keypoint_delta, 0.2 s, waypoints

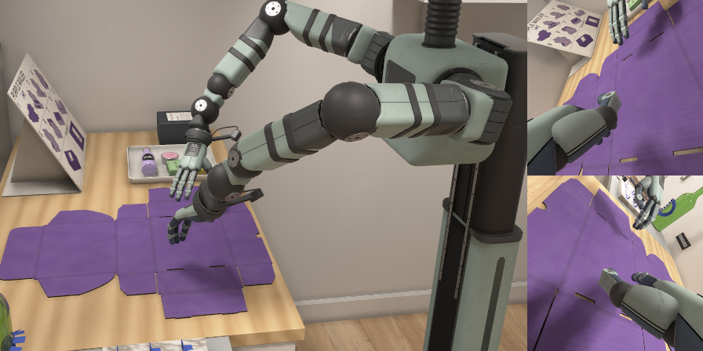R -141 687 1516, 0 100 -2, -28 -2 -96, 46, tips 56 66 71, 23 120 81, 4 128 86, -15 122 82. L -112 668 1211, 0 100 1, 72 1 -69, 0, tips 44 -74 61, 18 -86 105, 3 -87 105, -10 -85 102. Base. Camera 1530, 1 39 92, 100 -3 0

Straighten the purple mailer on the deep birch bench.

R497544502499500495501500504t499500500i500500500r500500500 L497543502504501498498501504t501500500i500500500m500500500r500499500 B500500500
